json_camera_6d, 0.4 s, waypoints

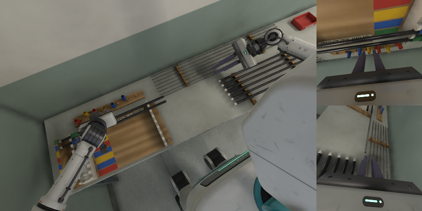R 288 -177 827, -67 37 64, -41 -91 9, 17. L -256 36 769, -19 -24 95, -91 40 -8, 28. Base. Camera 775, -8 -38 -92
{"right": {"position": [0.288, -0.177, 0.827], "rotation": [-0.616, 0.199, -0.762, -0.407, -0.909, 0.092], "gripper": 0.017}, "left": {"position": [-0.256, 0.036, 0.769], "rotation": [0.362, 0.882, 0.301, -0.912, 0.403, -0.083], "gripper": 0.028}, "base": [0.000, 0.000, 0.000]}

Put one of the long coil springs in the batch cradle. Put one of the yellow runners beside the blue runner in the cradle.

{"right": {"position": [0.273, -0.164, 0.842], "rotation": [-0.529, 0.400, -0.749, -0.377, -0.901, -0.215], "gripper": 0.014}, "left": {"position": [-0.262, 0.030, 0.813], "rotation": [0.360, 0.880, 0.309, -0.912, 0.402, -0.084], "gripper": 0.028}, "base": [0.000, 0.000, 0.000]}
